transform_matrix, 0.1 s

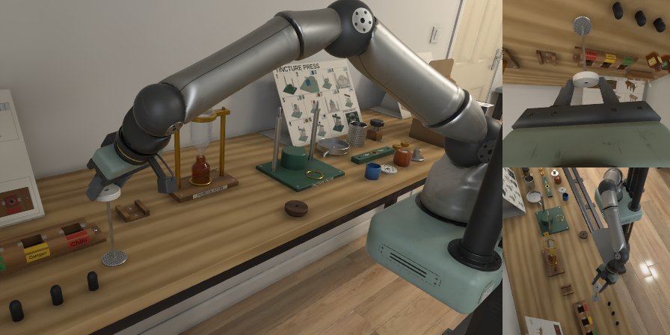R 396 655 1013, 59 21 -78, -34 94 0, 48. Camera -243 859 1353, 69 -59 -42, -63 -77 6
matrix: -0.730 -0.337 0.594 0.396 -0.261 0.941 0.213 0.655 -0.632 0.000 -0.775 1.013; gripper: 0.048

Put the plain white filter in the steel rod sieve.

matrix: -0.730 -0.337 0.594 0.396 -0.261 0.941 0.213 0.654 -0.632 0.000 -0.775 1.011; gripper: 0.046
